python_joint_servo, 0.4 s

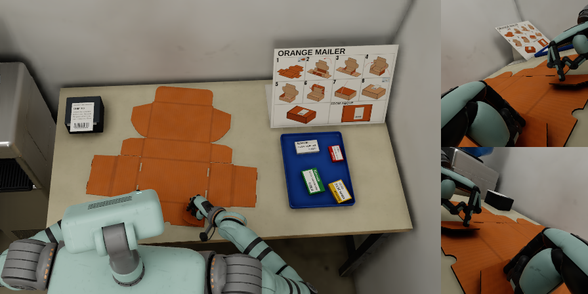R joints 3 41 -39 116 43 -31 30, 348 -87 26, 6 52 -85, 86 41 31, 0, tips 17 37 68, 14 42 105, 5 37 63. L joints 8 38 -45 115 35 -33 40, 349 49 28, 5 -52 -85, -85 43 -31, 0, tips 17 -37 67, 14 -41 105, 5 -37 63. Torso joints 286. Base. Camera -238 -185 1572, 47 1 -88, 6 -100 3
right.servo_j([0.052, 0.712, -0.674, 2.026, 0.759, -0.536, 0.523])
right.gripper.move(0.000)
right.move_thumb(0.017, 0.037, 0.068)
right.move_index(0.014, 0.042, 0.105)
right.move_middle(0.005, 0.037, 0.063)
left.servo_j([0.141, 0.666, -0.777, 2.015, 0.606, -0.578, 0.699])
left.gripper.move(0.000)
left.move_thumb(0.017, -0.037, 0.067)
left.move_index(0.014, -0.041, 0.105)
left.move_middle(0.005, -0.037, 0.063)
torso.move(0.286)
base.move(0.000, 0.000, 0.000)

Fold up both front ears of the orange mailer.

right.servo_j([0.027, 0.689, -0.636, 2.072, 0.732, -0.598, 0.567])
right.move_thumb(0.018, 0.037, 0.069)
right.move_index(0.014, 0.041, 0.105)
left.servo_j([0.116, 0.647, -0.741, 2.062, 0.591, -0.643, 0.737])
left.move_thumb(0.018, -0.037, 0.068)
left.move_index(0.014, -0.040, 0.105)
left.move_middle(0.005, -0.037, 0.062)
